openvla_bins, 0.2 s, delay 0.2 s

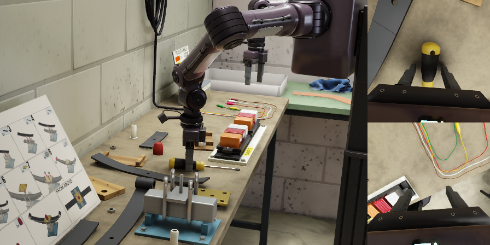R 277 -166 2429, -4 97 25, 62 -17 77, 79. L 15 127 1859, -5 97 25, -1 -25 97, 58. Base. Camera 609, 5 -97 -25

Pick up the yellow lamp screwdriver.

128 128 128 128 128 128 182 128 128 128 128 128 128 104 128 128 128
